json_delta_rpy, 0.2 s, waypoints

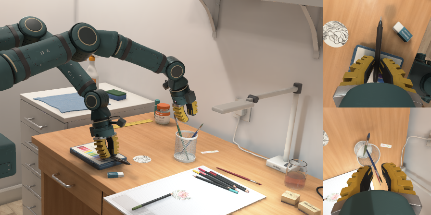R 810 -227 177, 42 -6 -91, 91 3 42, 22. L 556 -104 38, 6 -35 -93, -99 -16 0, 11. Camera -314 -1298 672, 65 70 -29, 75 -66 7

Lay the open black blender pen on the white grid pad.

{"right": {"position": {"x": -84.0, "y": -23.5, "z": 26.8}, "rotation": {"roll": 0.7, "pitch": 0.8, "yaw": -4.7}, "grip": 0.23}, "left": {"position": {"x": 0.5, "y": 0.1, "z": 29.3}, "rotation": {"roll": -0.1, "pitch": -0.2, "yaw": -0.5}, "grip": 0.11}}
